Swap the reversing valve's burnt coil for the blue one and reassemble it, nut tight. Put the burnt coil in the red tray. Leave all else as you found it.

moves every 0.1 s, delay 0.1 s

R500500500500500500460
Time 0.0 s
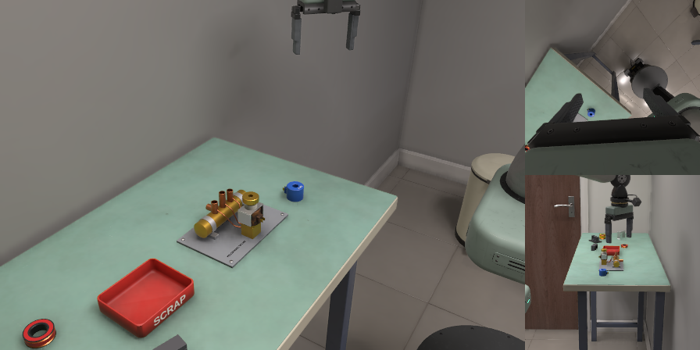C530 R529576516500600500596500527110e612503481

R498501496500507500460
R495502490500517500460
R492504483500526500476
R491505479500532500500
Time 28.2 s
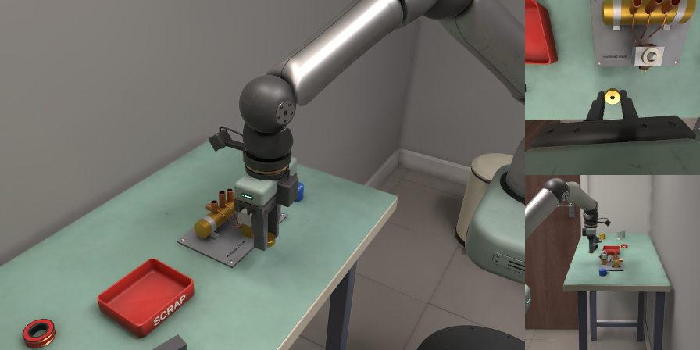C530 R499622408500600500551500586027e567533460

R501520499
R500512500
hold
R500501500
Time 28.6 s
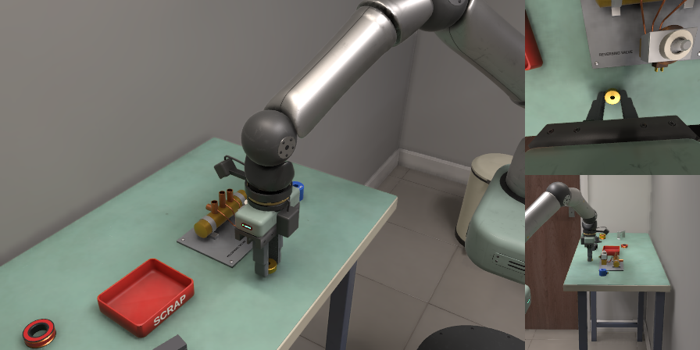C530 R500631407500600500555500583027e565537458

hold
hold
R500501500500500500514
hold
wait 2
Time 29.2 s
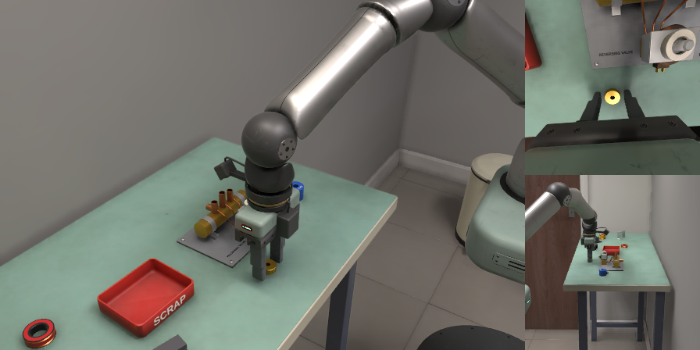C530 R500632407500600500555500584041e565537458

R500496500
R500490500
R500480501501500502500
R499469504503500504500
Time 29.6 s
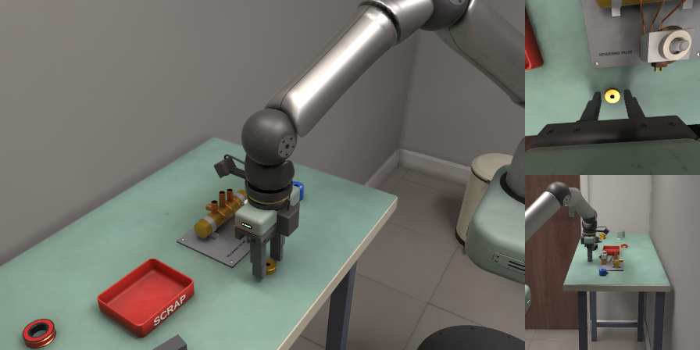C530 R500630407500600500555500584041e565536458

R499465509507500510500
R498468516512500518500
R498474521515500524500
R498483524518500526500
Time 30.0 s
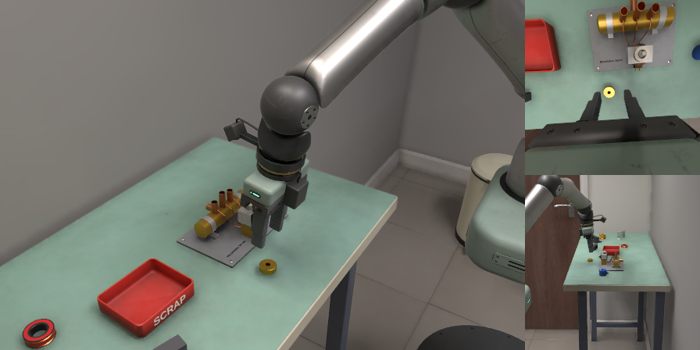C530 R499616411484598511555500583041e575525457

R497490525519500527500
R495493525518500527500
R493497524515500523500
R489503521511500517500
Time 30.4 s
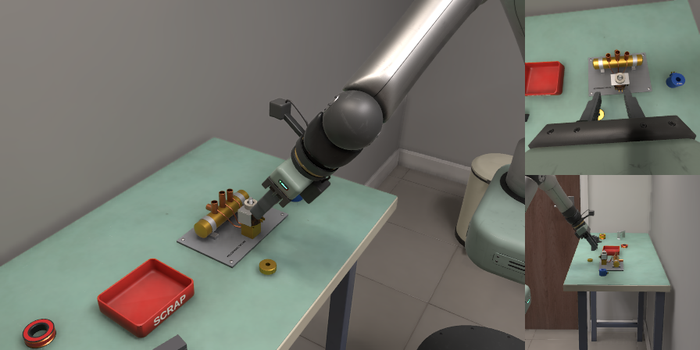C530 R498610422447577535555500583041e589516448

R486508517507500511500
R486512513
R489511508
R494505504501500500500
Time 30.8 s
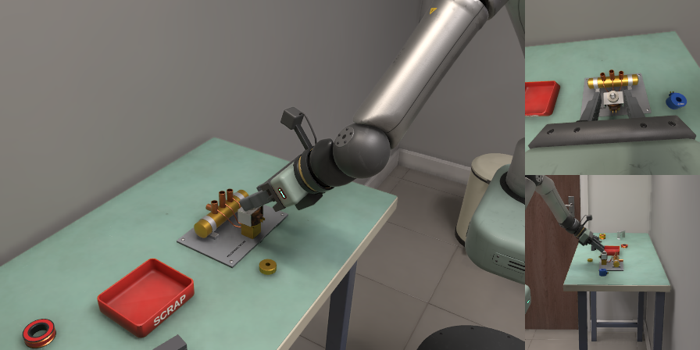C530 R492613430435563543555500584041e588518444

hold
hold
R501500500500500500476
hold
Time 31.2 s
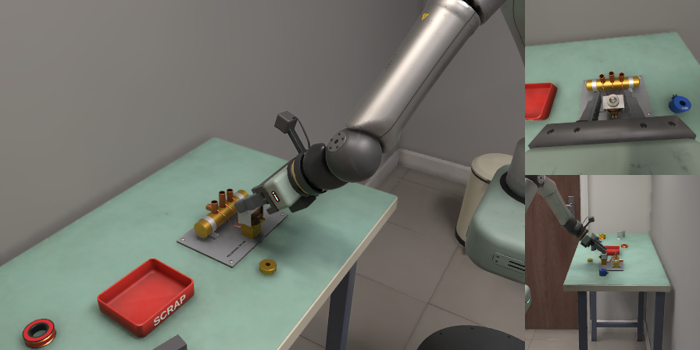C530 R491615431435562543555500584041e586519444

hold
hold
R500499500
R500496500500500500494
R500490500
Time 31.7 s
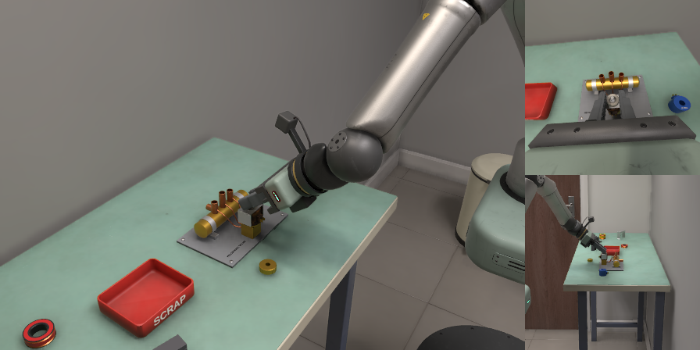C530 R491614431435562543555500584022e587519444

R500485500
R503485497
R510489493
R520499487
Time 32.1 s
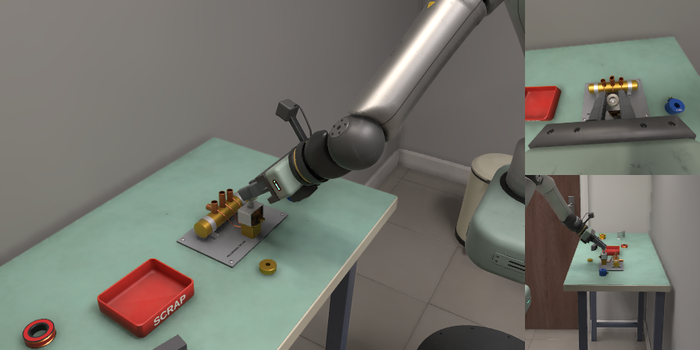C530 R492609430435562543555500584021e589517445

R528512481
R528525481
R523537485
R515540490
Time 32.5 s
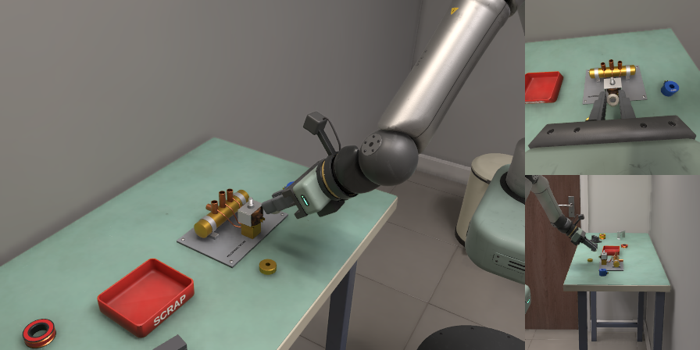C530 R502614423434562543555500584021e592516441

R507534496
R502524499
R500516500
R500508500
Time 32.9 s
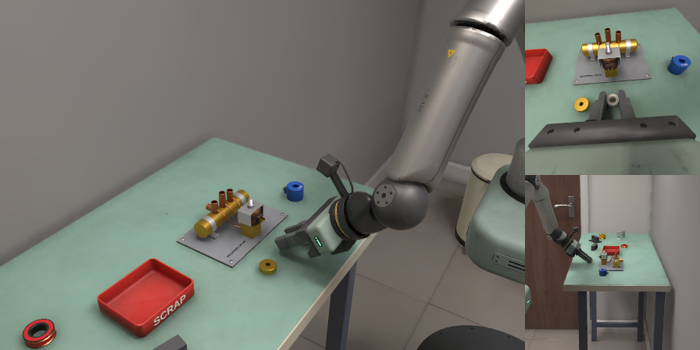C530 R506628421435562543555500584021e587522435

R500503500
hold
hold
R500501500499500500514
hold
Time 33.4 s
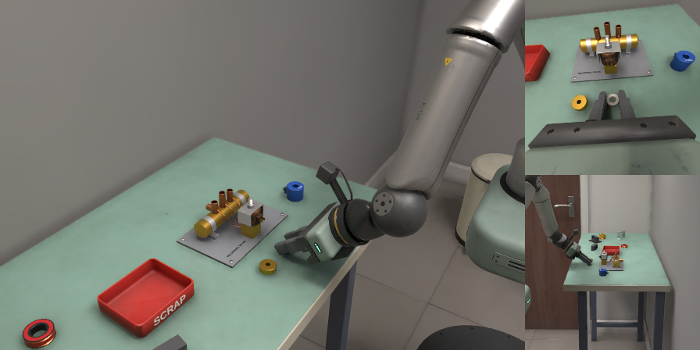C530 R506630421434562543555500584021e586524434

hold
hold
R500495500
R500488499
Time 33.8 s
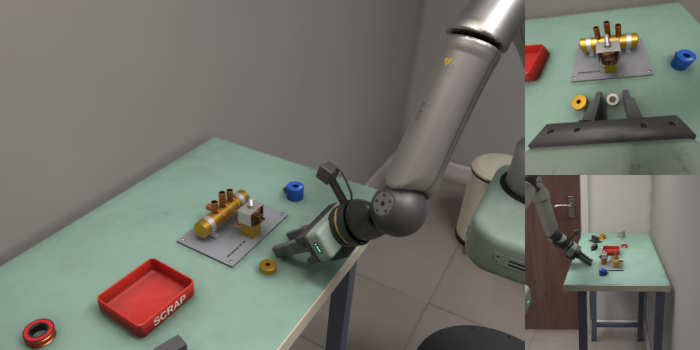C530 R506631421434562543555500584035e586523435

R499478500500500500522
R498467502
R493465505
R487472509500500499500
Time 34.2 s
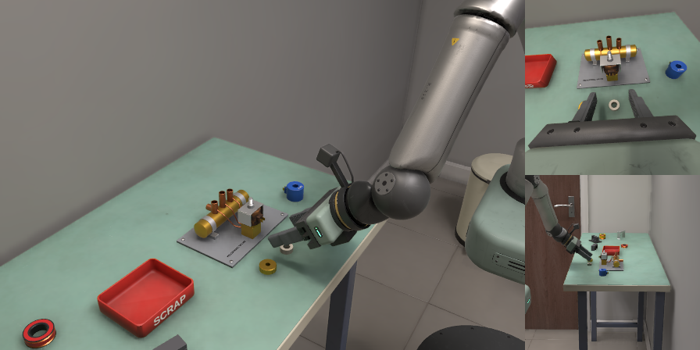C530 R506621421434562543555500584057e590519438

R481485512
R477499515
R478509514
R482513513
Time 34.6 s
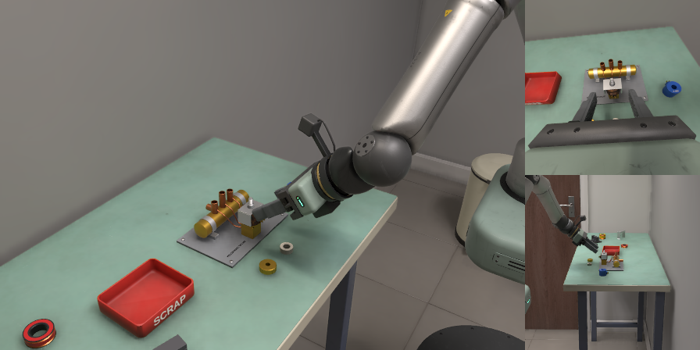C530 R498614426435563543555500584057e590517443

R486512509
R490511507
R493506504
R497503502
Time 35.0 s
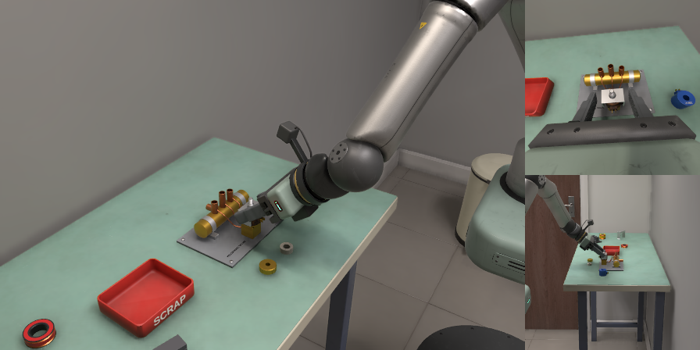C530 R492619430435563543555500584057e585521443

hold
hold
hold
R500499500500500500477
hold
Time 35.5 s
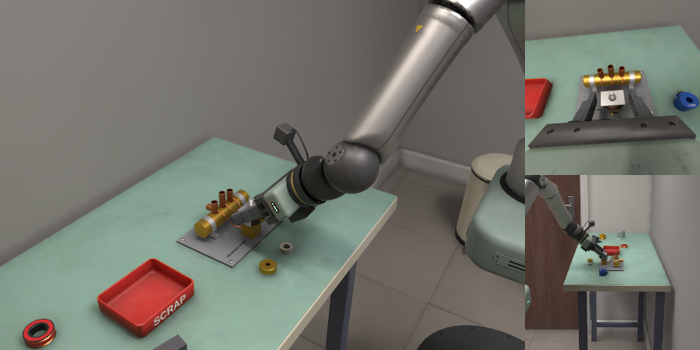C530 R491620431435563543555500584057e584521443

R500500500
hold
R500498500
R500494500500500500494
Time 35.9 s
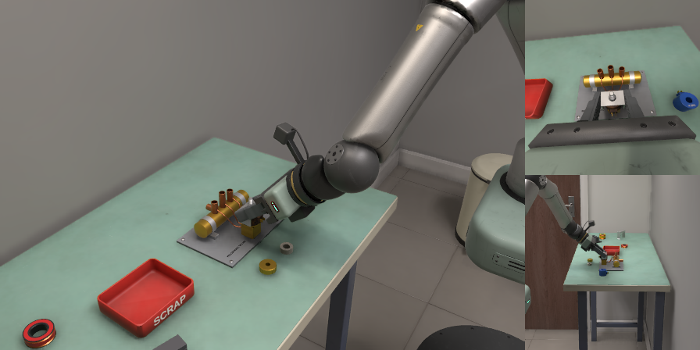C530 R491620431435563543555500584040e584521443

R500487500
R500481500
R506479500
R518482501
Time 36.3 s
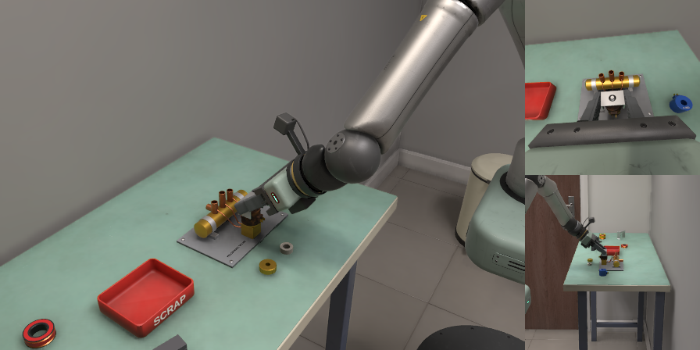C530 R491614431435563543555500584040e587519444

R531490503
R543500504
R543514504
R535531504
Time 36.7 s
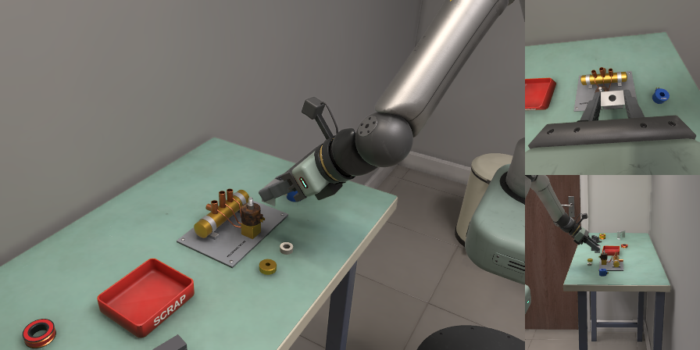C530 R504610432435563542555500584040e596512447

R521539502
R510537501
R504527501
R501516500
